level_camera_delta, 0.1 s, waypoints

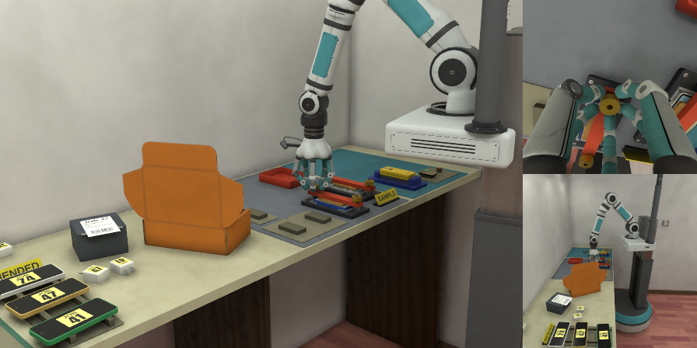R 143 545 1707, 0 100 0, 99 0 15, 33, tips 0 -24 146, 24 -7 147, 15 20 146, -15 20 147, -23 -8 146. Base. Camera 600, -1 28 96, 100 3 0

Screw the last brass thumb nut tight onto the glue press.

R500500500500427500501t500500500i500500500m500501500r500499499l500500500 B500501500
